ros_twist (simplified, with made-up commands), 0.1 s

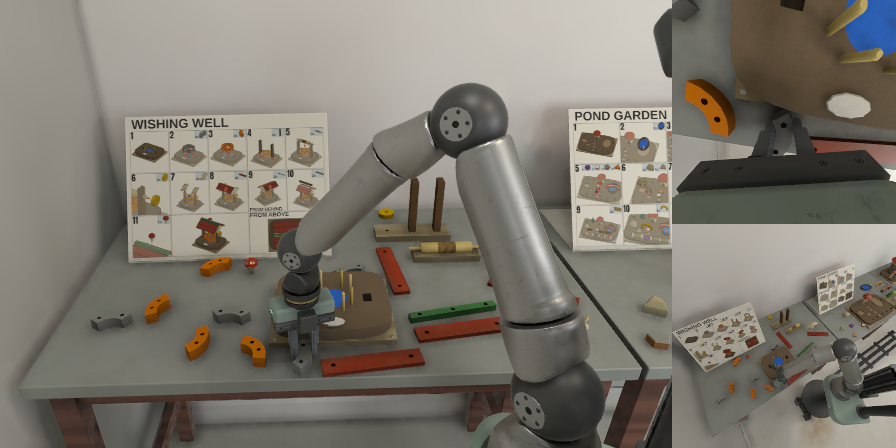R 476 -70 915, 0 0 -100, -71 -71 0, 25. Camera 71 585 1611, 40 -78 -48, -89 -45 -1

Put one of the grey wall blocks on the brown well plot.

twist: {linear: {x: -0.001, y: 0.000, z: 0.057}, angular: {x: 0.00, y: 0.00, z: 0.00}}
gripper: {position: 0.013}
